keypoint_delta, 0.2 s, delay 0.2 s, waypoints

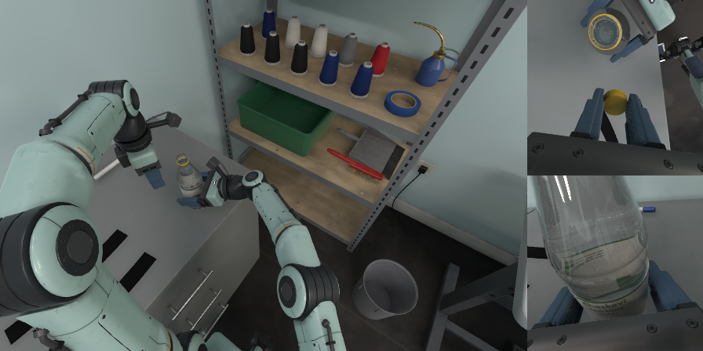R -224 660 445, -92 36 19, 20 0 98, 76. L -259 517 384, 0 100 0, 49 0 -87, 30. Camera 723, 0 80 60, 100 0 0

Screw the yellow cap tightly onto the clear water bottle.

R499500499500501508500502496 L547462550506501514493501484
